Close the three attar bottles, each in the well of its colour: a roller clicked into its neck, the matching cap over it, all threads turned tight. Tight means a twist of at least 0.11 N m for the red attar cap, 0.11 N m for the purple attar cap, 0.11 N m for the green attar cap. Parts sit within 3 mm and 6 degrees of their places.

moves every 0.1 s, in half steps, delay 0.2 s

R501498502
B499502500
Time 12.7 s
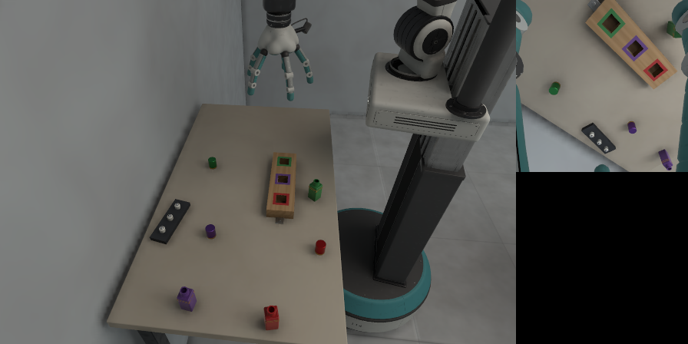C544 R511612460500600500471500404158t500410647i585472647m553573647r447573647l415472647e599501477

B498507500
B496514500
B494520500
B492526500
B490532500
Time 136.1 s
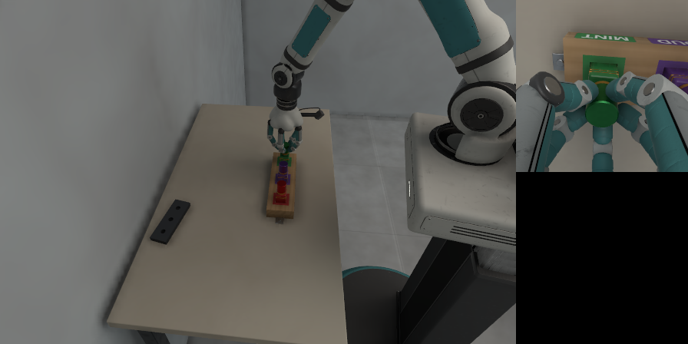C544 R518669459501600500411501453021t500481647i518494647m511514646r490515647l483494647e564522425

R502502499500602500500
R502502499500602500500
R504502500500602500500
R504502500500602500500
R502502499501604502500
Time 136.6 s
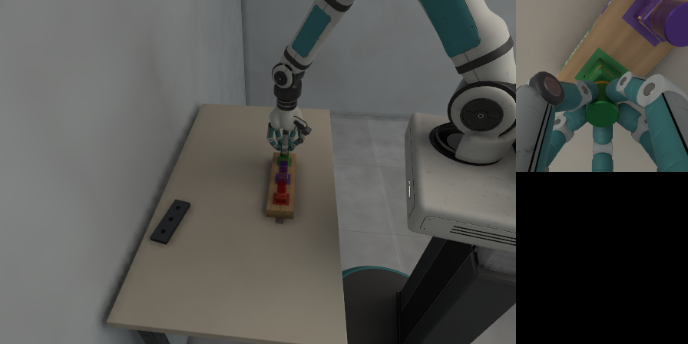C544 R518669459501600500417500556021t500481647i518494647m511514646r490515647l483494647e564522426

R502502499501604502500
R503502501500602500500m491490493r507483491
R503502501500602500500
R502502499501602502500
R502502499501602502500
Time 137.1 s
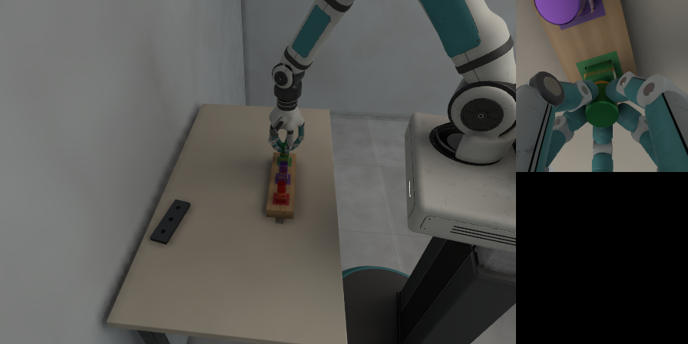C544 R519670459501600500499500600021t500481647i518494647m511514646r490514647l483494647e564522426

R502502499500604500500
R503502501500604500500
R503502501501602502500
R502502499501602502500
R502502499500602500500
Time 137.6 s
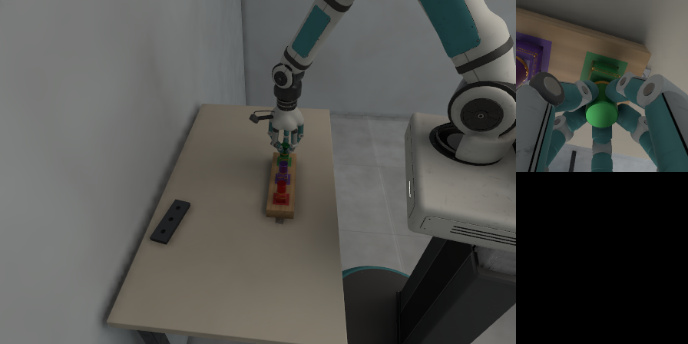C544 R519670459500600500583500556021t500481647i518494647m511515646r490514648l483494647e564522426

R501502502500590500500
R501502502500572500500
R503502501500546500500
R503502501500520500500t500513493m493489493
hold
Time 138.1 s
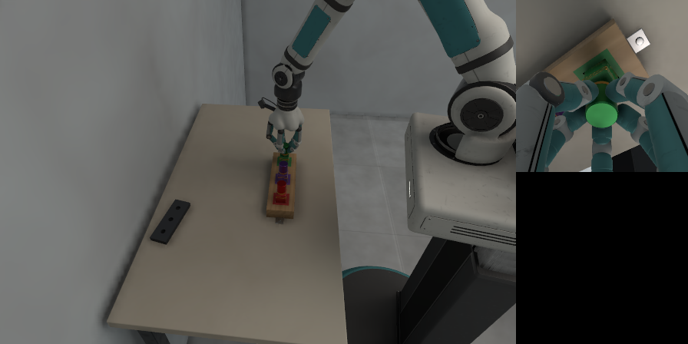C544 R519670459500600500598500480021t500481647i518494647m510515646r489514648l483494647e564522426

hold
R503502501500502500500t500509496i488502494m495492496r506488494l512504494
R501502502500504500500t500503499i496501499m498498499r502496499l504501499
Rt500499500i501500500m500501500r499500500l499500500
R503502501500498500500
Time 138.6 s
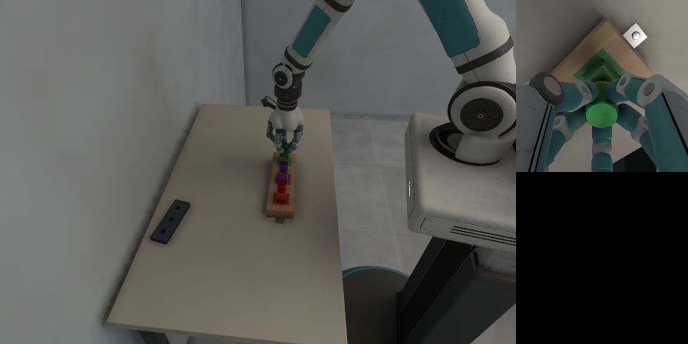C544 R519670459500600500597500475021t500481647i518494647m511515646r489515648l482494647e564522426

R503502501500476500500t500499499m501500499r500500499
R502502499500452500500i501499499m501501499r500500499l500500499
R502500499501426502500t500497500i503498500m502503500r498503500l497499500
R503498501501406502500t500494500i506497499m504505500r495507499l493498499
R503498501500400500500t500495500i505498499m504505500r496505499l494498499
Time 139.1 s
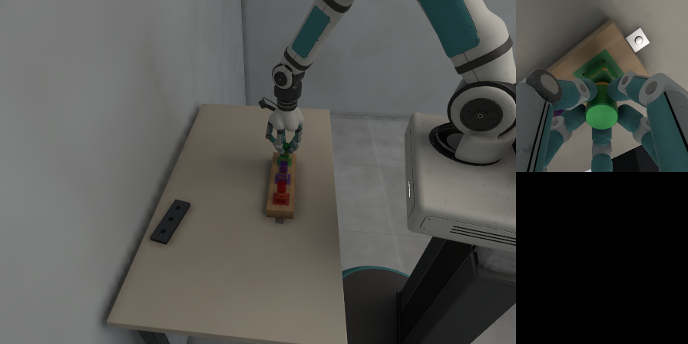C544 R519670459501600500600499492025t500479646i520494647m512517646r488516648l481493647e563522426

R500498500500400500500t500498500i502499500m502502501r498503499l497499500
R500498500500398500500
R503498501500398500500
R503498501500398500500i500501500
R502498499500398500500
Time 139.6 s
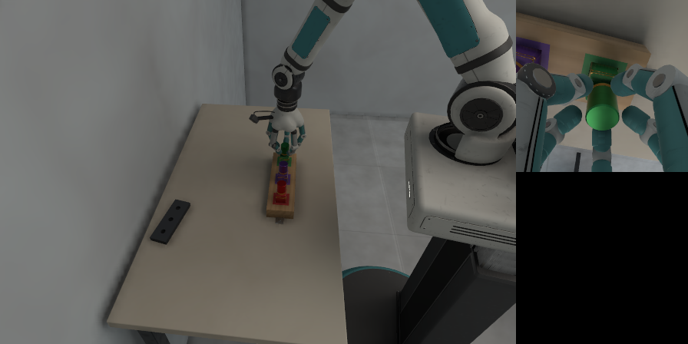C544 R519670459500600500558500582036t500474647i525491647m515521647r484521647l475492647e563522426

R502498499500398500500r501500500
R503498501500398500500
R503498501500398500500
R500500500500400500500
R500500500500400500500
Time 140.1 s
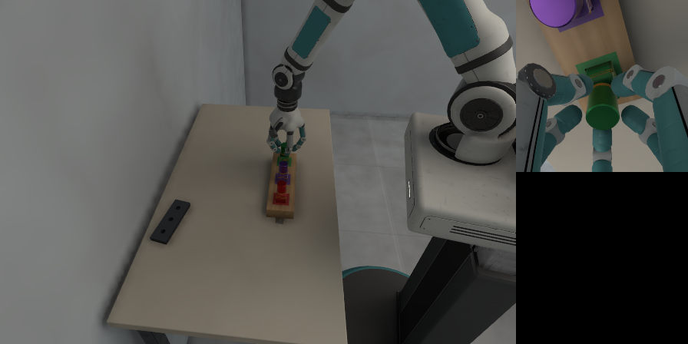C544 R519670459500600500464500593036t500474647i525492647m515521647r485521647l475492647e564522426

R503498501500398500500
R503498501500398500500
R502498499500398500500
R502498499499398498500
R502498499500398500500
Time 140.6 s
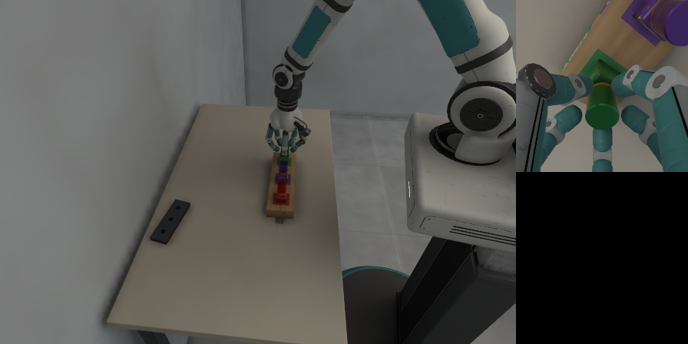C544 R519670459500600500403500523036t500474647i525492647m515521647r485521647l475492647e564522426

R503500501500398500500
R503500501500398500500
R502498499500398500500
R502498499500398500500
R503498501500398500500
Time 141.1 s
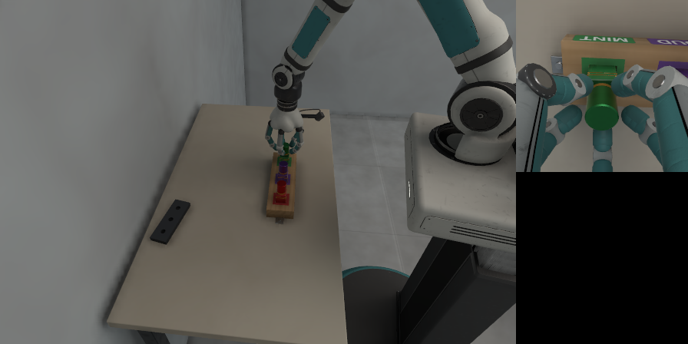C544 R519670459500600500427500432036t500474647i525492647m515521647r485521647l475492647e563522426

R503498501500400500500
R502498499500400500500
R502498499500398500500
R503498501500410500500
R503500501500430500500
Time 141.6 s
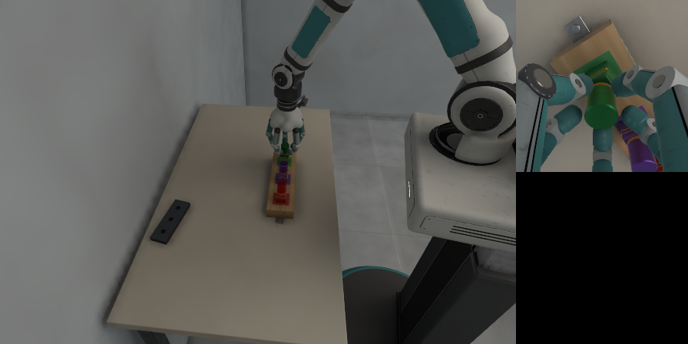C544 R519670459501600500506500400036t500474647i525492647m515521647r485521647l475492647e563522426

R503500501500456500500
R500498500500482500500
hold
hold
Ri499500500l501501500
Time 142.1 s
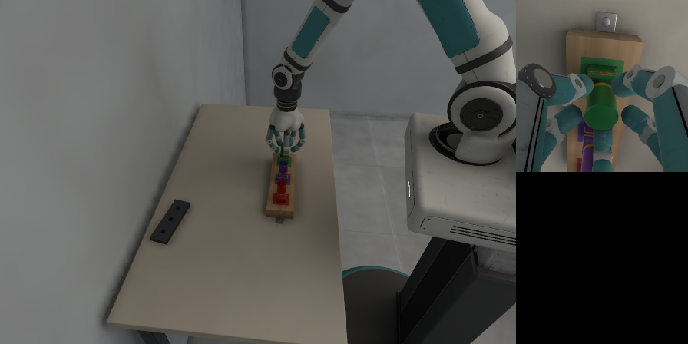C544 R519670459501600500558500418036t500474647i525492647m515521647r485521647l475492647e563522426

R503498501501498502500t500504500i496501500m498497500r502497500l504502500
R503498501501496502500t500505500i495501500m497496500r502496500l506502500
Rt500505500i495501500m497496500r503496500l506502500
Rt500505500i494502500m497495500r503496500l506502500
Rt500505500i495502500m497495500r503496500l506502500
R502500499500504500500t500500499m499499500r503495500l502500499
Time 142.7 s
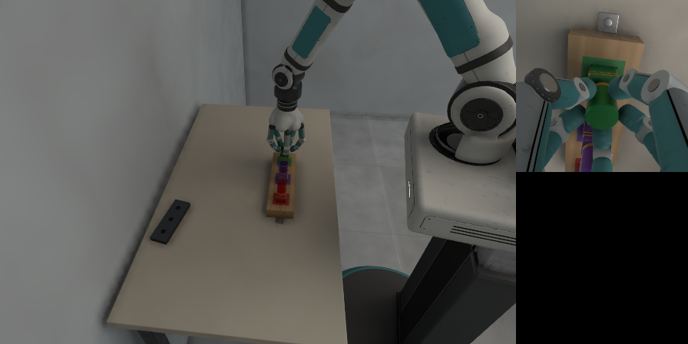C544 R519670459500600501559500419028t500479647i521493647m513518647r487518647l480494647e564522426

R502500499498524501500t500503498i495502497m496495497r503496497l506502496
R503500501498548501500t500508496i489503493m493491493r506491494l512504493
R503500501500574500500t500512494i484505490m490487491r509488491l517505490
R502500499500592500500r509487491
R502498499500600500500l517504491
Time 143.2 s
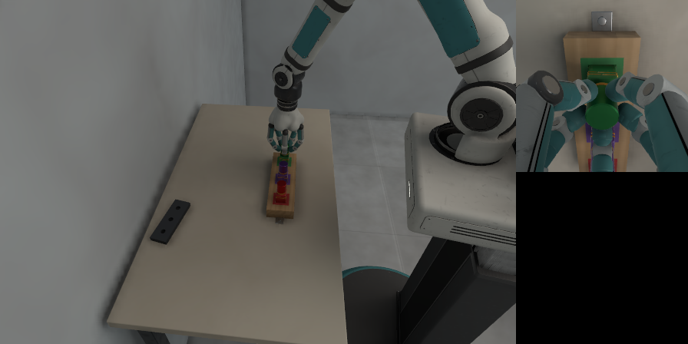C544 R519670459500600500543500410023t500481646i518494647m512515647r489516647l482495647e564522426

R503498501500602500500i486506492
R503498501500602500500m489488492l517503491
R502498499500600500500
R502498499500600500500
R502498499500602500500
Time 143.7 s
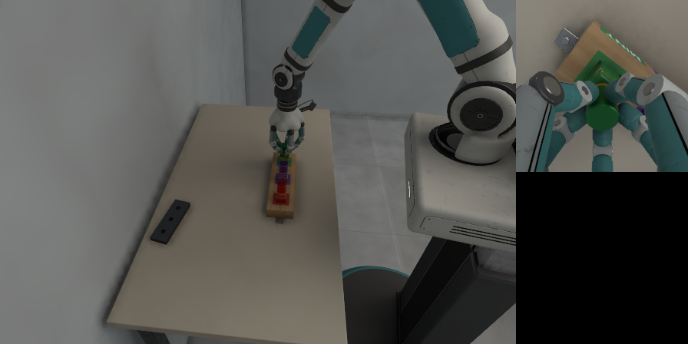C544 R519670459500600500445500417021t500482646i517494646m512515647r489515646l482495647e563522426

R503498501500602500500
R503498501500602500500
R503498501500602500500
R500498500500602500500
R500498500500602500500
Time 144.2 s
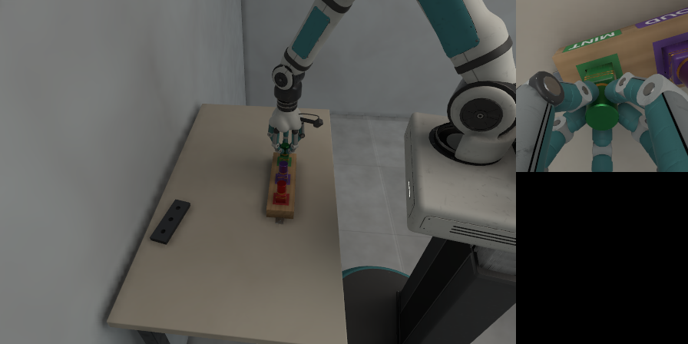C544 R519671459500600500401500489021t500482646i517494646m512515647r489515646l482495647e563522426

R503498501501600502500
R503498501501600502500
R503498501500602500500
R503498501500602500500m488489491l517502491
R502498499500602500500
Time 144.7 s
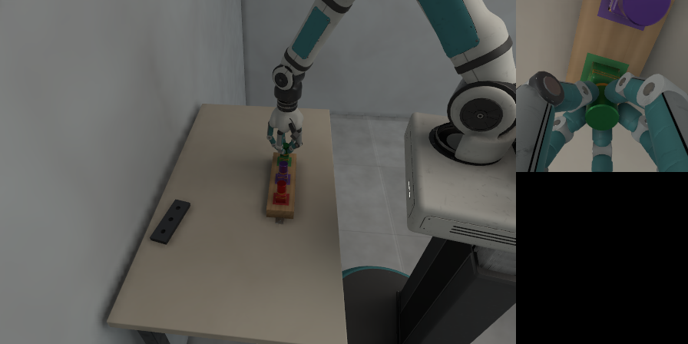C544 R519671459500600500443500582021t500482646i517494646m512515647r489515646l482495647e563522426

R502498499500602500500
R503498501500602500500
R503498501501602502500
R503500501501602502500
R502498499500600500500
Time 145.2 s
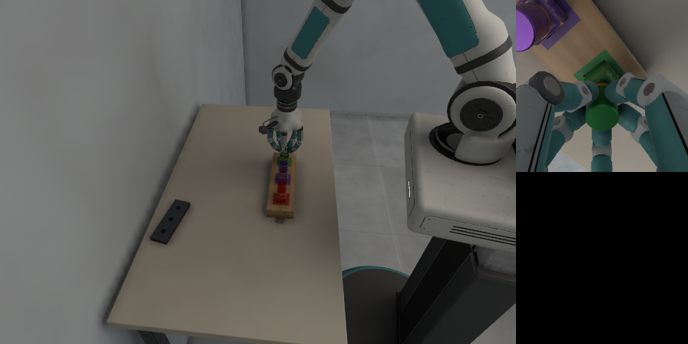C544 R519671459500600500536500593021t500482646i517494646m511515646r489515646l482494647e563522426

R502498499500600500500
R503498501500602500500
R503498501500602500500
R503498501500590500500
R502498499500570500500
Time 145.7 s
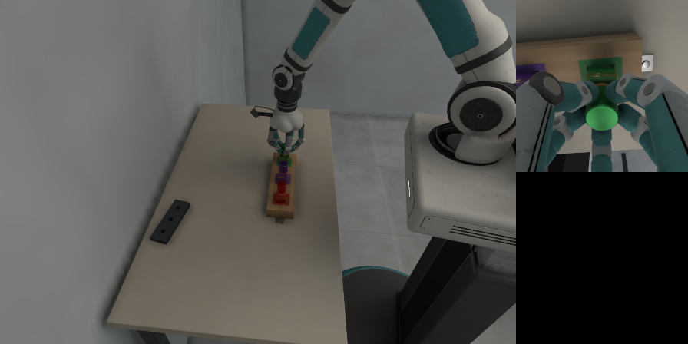C544 R519671459500600500595500532021t500482646i517494646m511515646r489515646l482494647e563522426

R502498499500544500500
R502498499502518499500
Ri485504492m490488492l517504491
R503498501
Rt500510495i486504492m490489492r510489492l516504492
